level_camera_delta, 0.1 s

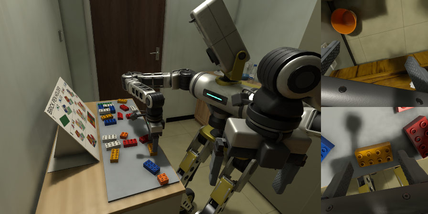R -4 477 615, 0 100 0, -26 0 97, 75. L 177 256 228, 0 100 0, 100 0 -10, 110. Base. Camera 1331, 3 43 90, 100 -6 0

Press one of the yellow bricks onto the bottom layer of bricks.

R500513500500500500500 L500500500
